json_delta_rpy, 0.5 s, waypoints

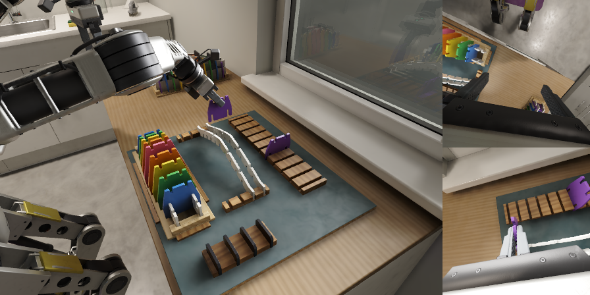R 633 -143 131, 58 -13 -81, -22 -98 0, 5. L 391 104 294, 0 0 -100, 0 100 0, 110. Base. Camera 179 -729 528, 48 63 -61, 77 -64 -5

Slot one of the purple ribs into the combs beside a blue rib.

{"right": {"position": {"x": -186.6, "y": 60.3, "z": 30.1}, "rotation": {"roll": 0.0, "pitch": 0.4, "yaw": -0.1}, "grip": 0.00}, "left": {"position": {"x": 0.0, "y": -0.1, "z": 0.1}}, "base": {"forward": 0.0, "left": 0.1, "turn_left": 0.0}}
